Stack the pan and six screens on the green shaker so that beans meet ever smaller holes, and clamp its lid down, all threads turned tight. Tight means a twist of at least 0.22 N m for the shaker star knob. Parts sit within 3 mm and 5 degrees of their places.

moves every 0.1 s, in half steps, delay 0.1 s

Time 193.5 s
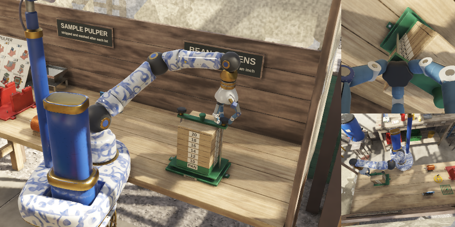C528 R558701606500600500405500532029t500477645i519512644m481510645e490658644

Rt500517492i480487489m520487488
Rt500506498i493495497m507495497
Rt500499500i501500500m500501500
Rt500499500i501501500m499501500
Rt500498500i501501500m499501500
Rt500498500i502501500m499500500
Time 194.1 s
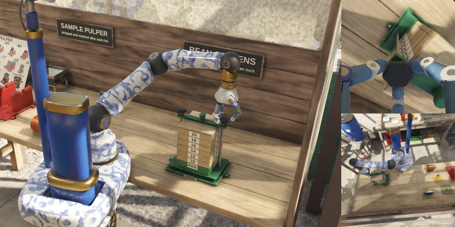C528 R558701606500600500405500532034t500474645i521513645m479512645e490658644

Rt500495500i504502500m495502500
Rt500495501i506502501m493504501
Rt500495501i505502501
Ri504502501
R500500500500494500500
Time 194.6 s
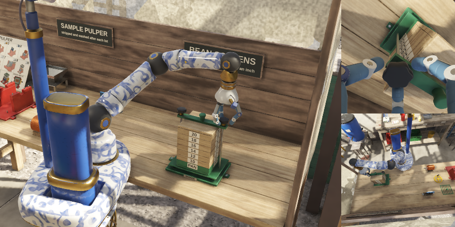C528 R558701606500600500405500532046t500469646i526515646m472515646e490658644

R500500500501456498500e499496497
R502498501501414498500
R502498501501392498500t500499500
R500498500501388498500e490476492
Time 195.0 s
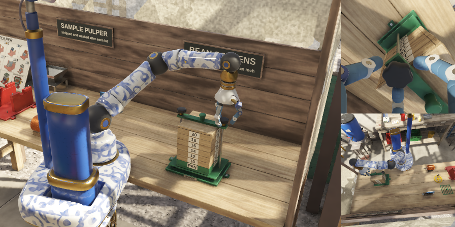C528 R559701606500600500400500492049t500468646i528516646m472516646e489655643

R500500500501390498500
R499500502501390498500
R500500500501388496500e487476489
R498498499501388496500
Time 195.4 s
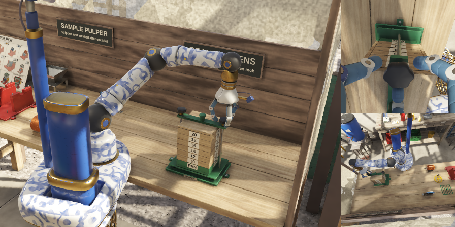C528 R559701606499600500436499423049t500467646i528516646m472516646e487650641

R500500500501388498500
R500498500501388498500e488476485
R500498500501388498500
R500498500501390496500
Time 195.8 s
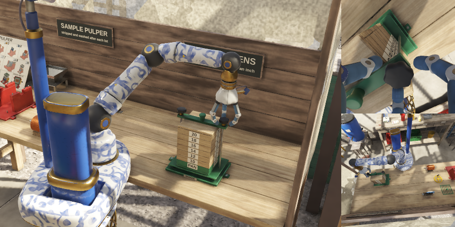C528 R559701606500600500512500401049t500467646i528516646m472516646e485645637

R498498499501390496500e488476481
R498498499501390498500
R499500502501388498500
R500500500501388498500
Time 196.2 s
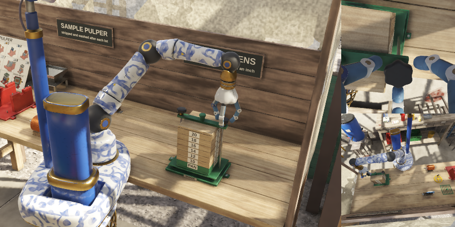C528 R559701606500600500580500440049t500467646i528516646m472516646e482640633

R500498500501388498500e491480478
R500498500501388498500
R499498502501390498500
R500500500501388498500
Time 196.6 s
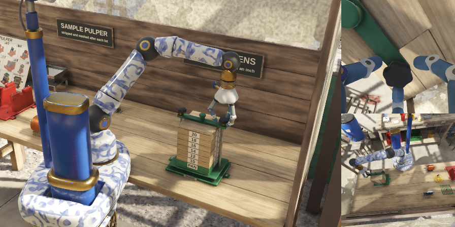C528 R559701606500600500599500515049t500467646i528516646m472516646e480635627

R500498500501388498500e493486478
R500498500501388498500
R500500500501388498500
R500500500501388498500t500502500i499499500m502499500
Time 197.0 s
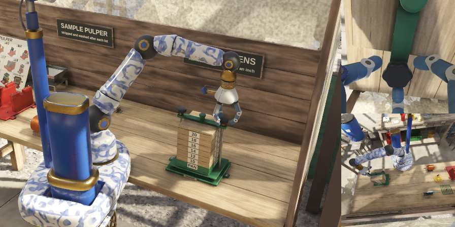C528 R559701606500600500557500582049t500467646i528516646m472516646e479632622

R500498500501388498500i498498500m503499500
R500498500501396498500t500509497i489493496m512493496e496492482
R500498500501434498500t500503500i497499500m503499500
R499500502501474498500t500503501i498499501m503499501
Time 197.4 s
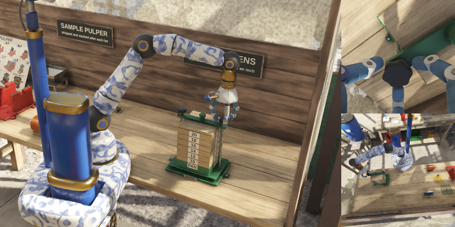C528 R559701606500600500486500599037t500472645i523513644m478513645e479631618

Rt500501502i500500502m500500502
Rt500503501i498499501m502498501
Rt500505500i497498500m504497500
Rt500501500i496498500m504498500
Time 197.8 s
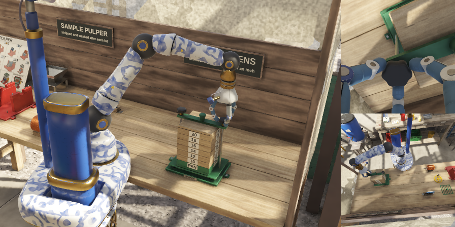C528 R559701606501600500481500598035t500474647i522513646m479512647e478630618

Rm501500500
Rt500507498i494497498m507496497
Rt500518493i483490491m519489490
Rt500522490i478487486m524486485
Ri478487487m523486486
hold
Rt500519491
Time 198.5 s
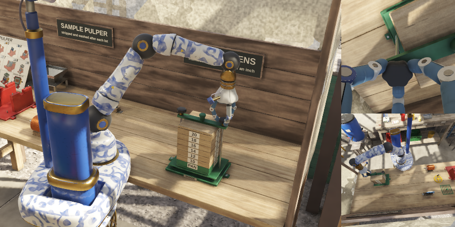C528 R559701606501600500481500598029t500476646i519511646m481511646e478630618

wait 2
R500498500499544502500
R500498500499588502500
R502500501499610502500t500520490i477487486m524484485
R503500499501612503500t500523489i474485484m526483483e507516528
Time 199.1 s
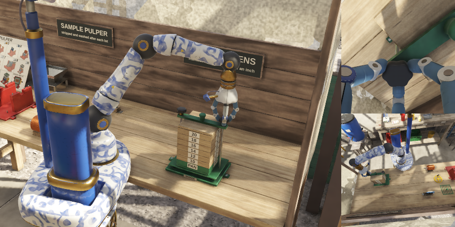C528 R559701606500600500521500598029t500476646i519511646m481512646e479631620

R503500499499612502500t500525487i471483481m529481480
R503500499499612502500t500526486i470483480m530481479
R501500498499612502500i470483479
R501500498499612502500
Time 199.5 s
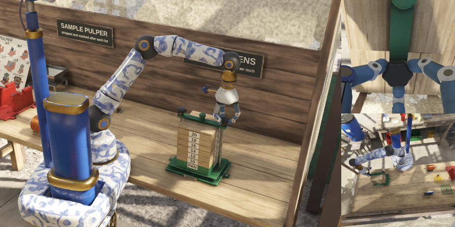C528 R559701605500600500590500544029t500476646i520511646m482512646e480635626

R501500498499612502500e509520527
R501500496499610502500
R501500496499612502500
R501500496499612502500i469484479m528480479e513524524
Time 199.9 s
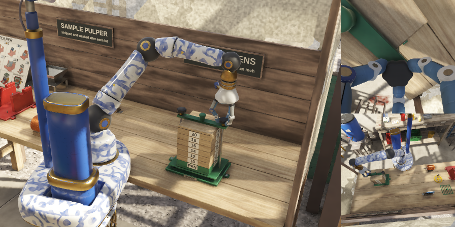C528 R559701605500600499594500466029t500476646i520510646m482511646e482639631

R501500496499612502500
R501500496499612502500
R499500496501612503500e511526521
R499500496499614502500
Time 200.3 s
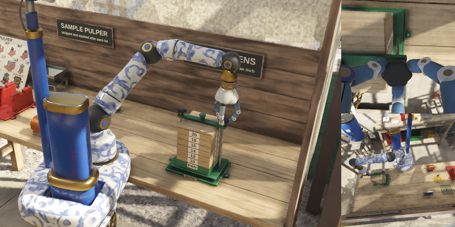C528 R559701605500600500541500409029t500475647i519510645m481510646e484644636

R499502497499612502500i470485481
R499500497499612502500e513526517
R499500497499612502500
R499502497499612502500
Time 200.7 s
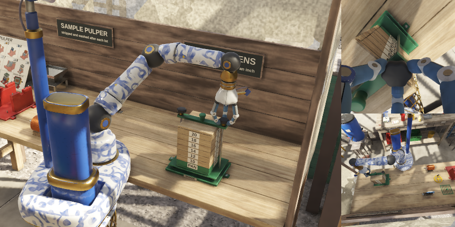C528 R559701605500600500471500404029t500476646i518511645m481510646e486647639

R499502497499612502500e514528514
R499500497501612504500
R501500498499612504500t500527486i472484481m530482479
R501502498499614502500e512528513
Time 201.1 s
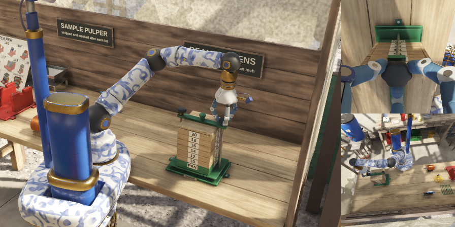C528 R558701605499600500407500463029t500476646i517511645m480510646e489654643

R500502500499614502500
R501500498499604502500
R501500498499568502500
Ri473482481m531482479
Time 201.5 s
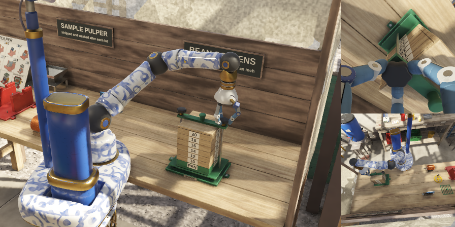C528 R558701606500600500405500530029t500476646i518512645m480510646e490658645

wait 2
Rt500514494i485490492m517490491
Rt500501500i499500500m501500500
Rt500499500i501500500m499500500
Rt500498500i501500500m499500500
Rt500498500i501500500m499500500
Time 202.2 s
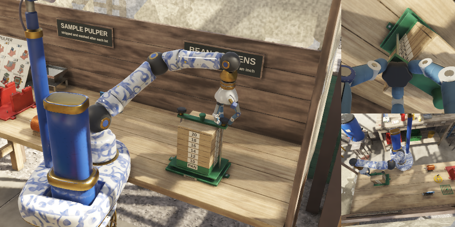C528 R558701605500600500405500532034t500474646i519513646m477512647e490658644

Rt500497500i502501500m499500500
Rt500493500i508504500m494504500
Rt500494500m493505500
Ri507502501
Rm498502500
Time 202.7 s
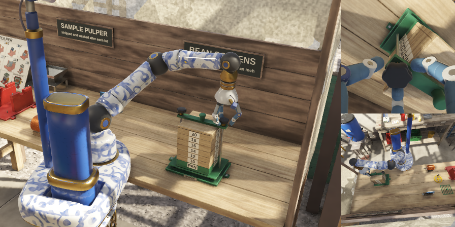C528 R558701605500600500405500532047t500468647i526516646m472516647e490658644

R500500500500476500500e503502499
R503500499501434498500
R503500499501402498500
R500498500501390498500e490478492
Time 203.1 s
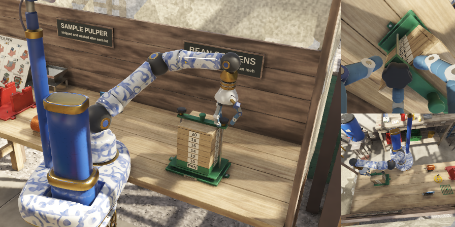C528 R559702605500600500400500502050t500467647i528516647m471517647e490656643

R500498500501388498500
R500500500501388498500
R500500500501388498500e489476490
R499500502501390498500
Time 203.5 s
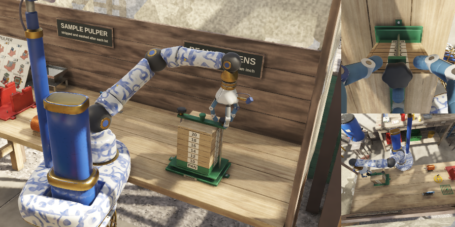C528 R559702605499600500429499429050t500467647i528516647m471517647e488651641

R499500502501388496500
R498498499501388496500e486474484
R498498499501388498500
R502500501501388498500
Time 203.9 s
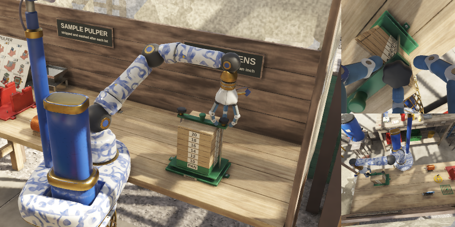C528 R559701605500600500502500400050t500467647i528516647m471517647e485646638

R500498500501388498500e490476481
R498498499501388498500
R499500502501388498500
R500498500501390498500
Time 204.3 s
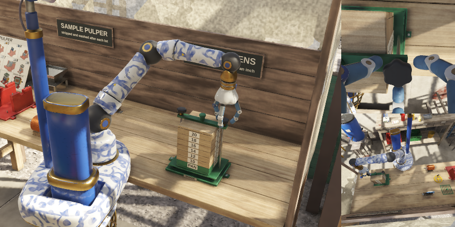C528 R559702605500600500574500432050t500467647i528516647m471517647e483640633

R500498500501390498500e490480480
R499498502501390498500
R499500502501388498500
R500498500501388498500
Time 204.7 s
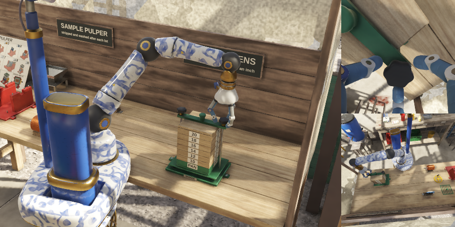C528 R559702605500600500600500505050t500467647i528516647m471517647e481636628

R500498500501388498500e494484476
R500498500501390498500
R500500500501390498500
R500498500501388498500
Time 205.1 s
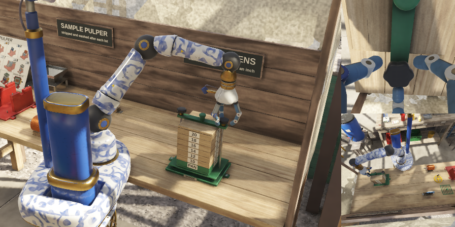C528 R559702605500600500565500576050t500467647i528516647m471517647e479632623

R500498500501388498500t500501500i499500500m501499500e497490480
R500498500501388498500t500508498i490495497m510494497
R500500500501412498500t500502500i498499500m502499500
R498500499501454498500t500504500i496498500m504498500
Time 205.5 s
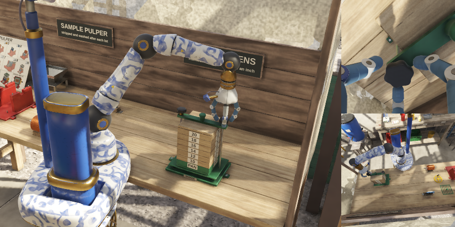C528 R559702605500600500491500600041t500471646i524514646m475514646e479630618

Rt500503501i498499501m502499501
hold
Rt500504500i496498500m504498500
Rt500505500i496498500m504497500
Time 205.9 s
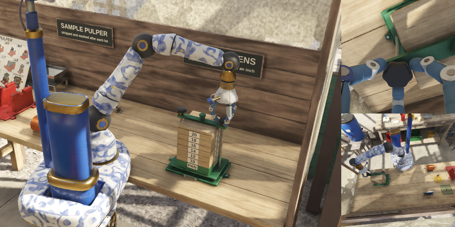C528 R559702605501600500480500598035t500475647i522513646m477513647e478630618

Rt500505500i496498500m500499500
Rt500505498i494496497m507496497
Rt500514493i482489490m520489490
Rt500519491i477486486m525485486
Rt500518491i478487487
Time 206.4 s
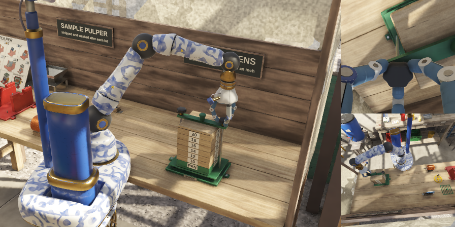C528 R559702605500600500480500598030t500477646i519511646m479512646e478630618

R500498500m523487487
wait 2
R500498500499544502500
R500498500499590502500
R500500500499612502500t500518491i476487486m524485486e503512527
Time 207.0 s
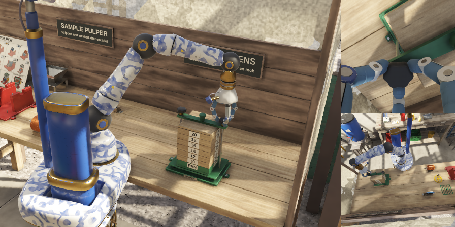C528 R559702605500600500501500600029t500478646i519511646m480513646e479630619

R500500500499612502500t500521489i473486483m526483483
R499500502499612502500t500523488i470484480m529481480
R499500502499612502500t500524487i469483479m530481479e505516527
R500500500499612502500
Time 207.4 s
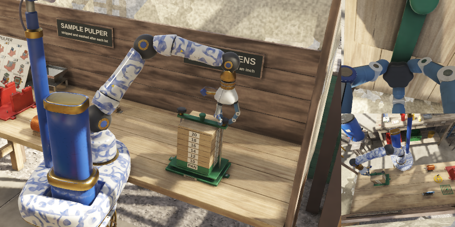C528 R559702605501600500579500561029t500478646i519511646m480512646e479634625

R500500500499612502500
R500500500501612503500e509520527
R500500500501612503500
R500500500499612502500
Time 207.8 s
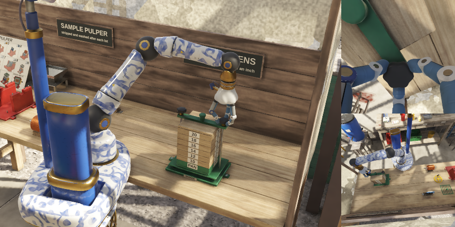C528 R559702606501600500599499485029t500478646i519510646m481512646e481638631

R500500500499614504500
R500500500499614504500e514528526
R500500500499612502500i468485479m529480480
R500500500499612502500
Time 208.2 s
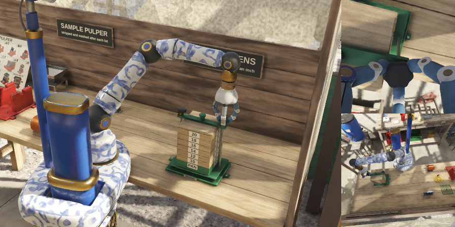C528 R559702606500600499565499424029t500478646i519510646m481512646e483641634

R502500501501612503500e514528520
R503500499501612503500
R501500498499612502500
R501500498499612502500e514528516
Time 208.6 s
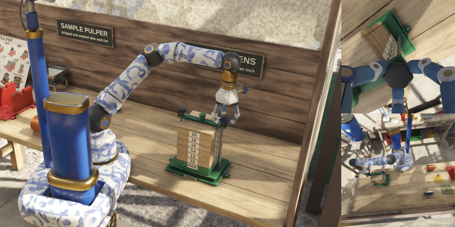C528 R559702606500600500481500402029t500478646i518511645m479511646e486648639

R500500500499614502500
R501500498501612503500
R501500498501612503500e516526510
R501500498499612502500
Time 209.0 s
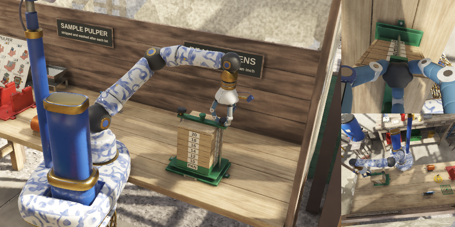C528 R559702605500600500416500446029t500478646i518512645m479511646e489653642

R501500498499610504500i471483480m531482479
R501500498501612503500e512526507
R503500499499606502500
R503500499499568502500
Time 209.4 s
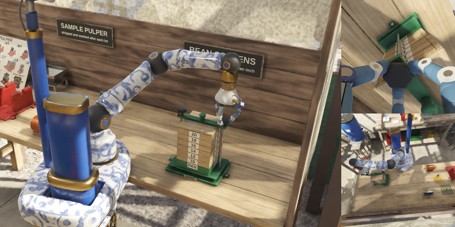C528 R559702605500600500402500522029t500478645i518512645m480512646e491658644

hold
hold
hold
R500500500500500500500
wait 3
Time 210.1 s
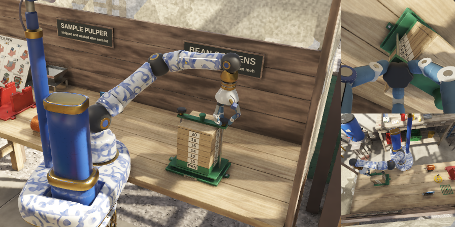C528 R559702605499600500406499533029t500478645i518512645m480512646e491659644

Rt500515493i481489489m520488489
Rt500503499i496498499m504498499
Rt500499500i501500500m499500500
Rt500499500i501500500m499500500
Rt500498500i501500500m499500500
Rt500498500i501501500m499501500
Rt500492500i507504500m494503500
Ri509504500m493504499
Ri507503501m495502500
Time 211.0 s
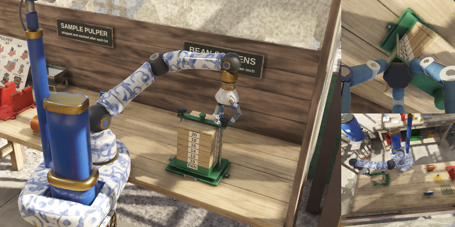C528 R559702605499600500406499533041t500472646i524515646m475515647e491659644

Rt500497500m498501500
R500500500500484500500
R502500501501442498500t500499501
R502500501501406496500e491482495
